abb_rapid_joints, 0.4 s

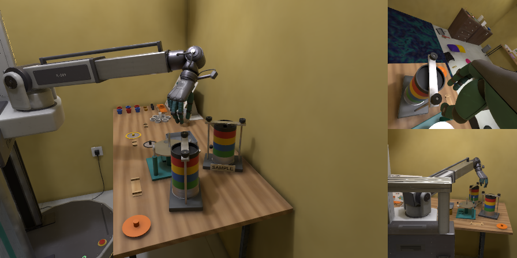R joints 38 98 269 -37 -109 103, 545 -530 1072, 0 -1 -100, -86 -51 0, 37, tips 15 21 122, 24 74 123, 6 73 123, -9 31 78, -18 32 70. Torso joints 672. Base. Camera 204 -1240 1376, 43 80 -40, 88 -47 0
MoveAbsJ [38.1,97.7,269.1,-36.7,-108.6,102.9], vmax, fine, tool0;
g_MoveTo 37.2;
Set_thumb [15.0,21.2,122.1];
Set_index [23.8,73.5,122.8];
Set_middle [5.9,73.4,123.0];
Set_ring [-8.6,31.2,77.8];
Set_little [-18.2,32.4,70.2];
Set_torso [671.8];
Set_base [0.0,0.0,0.0];

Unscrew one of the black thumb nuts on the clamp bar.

MoveAbsJ [38.2,96.9,268.9,-36.4,-107.9,103.1], vmax, fine, tool0;
g_MoveTo 37.3;
Set_thumb [14.8,21.4,122.3];
Set_index [24.0,74.1,123.0];
Set_middle [5.9,73.6,123.0];
Set_ring [-8.7,31.2,77.4];
Set_little [-17.5,32.5,70.6];
Set_base [0.1,-0.3,0.0];
